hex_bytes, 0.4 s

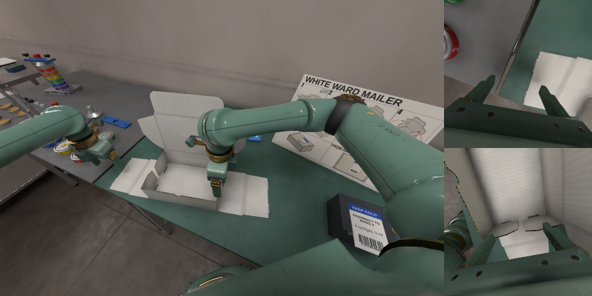R -4 414 245, 1 100 0, 18 -1 98, 100. L -429 457 329, -2 100 2, 98 2 -18, 92. Base. Head -16 48. Camera 503, 0 74 67, 100 0 0

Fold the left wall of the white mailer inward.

7FF7F67F58008008001707F380A827800800800871800800800800800
